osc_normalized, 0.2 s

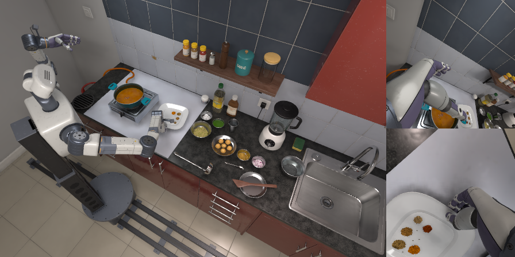R 630 -109 889, 62 43 -65, -54 -37 -76, 0, tips 16 49 122, 21 62 125, 4 63 124, -13 64 121, -27 63 109. L 336 351 1467, 67 -64 -38, -68 -74 4, 96, tips 15 12 123, 21 -106 124, 4 -106 125, -13 -107 122, -28 -104 102. Base. Camera 118 -1051 2275, 38 46 -80, 78 -63 1

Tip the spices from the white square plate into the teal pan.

[-0.110, -0.052, 0.016, 0.022, -0.028, 0.000, 1.00, 0.000, 0.000, 0.000, 0.000, 0.000, 0.000, 0.000, 0.000, 0.000, 0.000, 0.000, 0.000, 0.000, 0.000, 0.000, 0.000, 0.000, 0.000, 0.000, 0.000, 0.000, -1.00, 0.000, 0.000, 0.000, 0.000, 0.000, 0.000, 0.000, 0.000, 0.000, 0.000, 0.000, 0.000, 0.000, 0.000, 0.000, 0.000, 0.000, 0.000]
